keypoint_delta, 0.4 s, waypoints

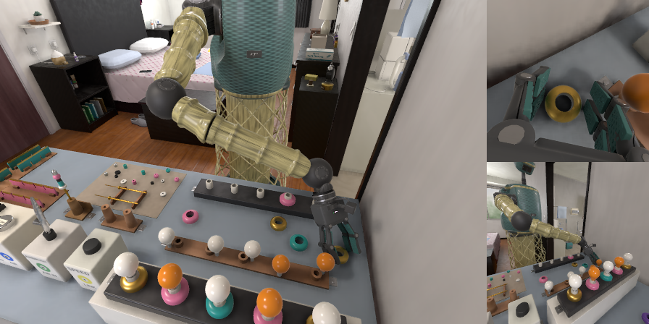R 274 625 401, 29 73 -61, -91 0 -42, 62. Camera 656, 0 61 79, 100 1 0

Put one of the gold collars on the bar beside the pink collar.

R500489501486501493514501506
